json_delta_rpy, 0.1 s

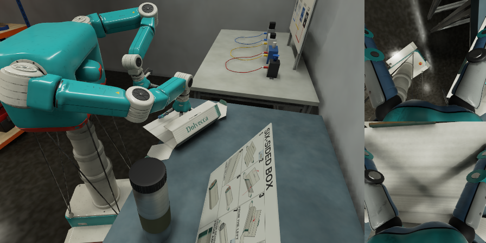R 480 9 793, -7 -5 -100, 99 -11 -6, 126, tips 0 -105 99, 105 0 99, 0 105 99, -104 0 100. L 315 147 852, 19 12 -97, 96 18 21, 126, tips 0 105 99, 104 0 100, 0 -104 100, -104 0 100. Base. Camera 451 -826 1430, 3 80 -60, 100 -6 -2

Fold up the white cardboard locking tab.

{"left": {"position": {"x": -8.5, "y": -7.0, "z": 3.0}, "rotation": {"roll": -0.1, "pitch": -0.1, "yaw": -0.2}}}
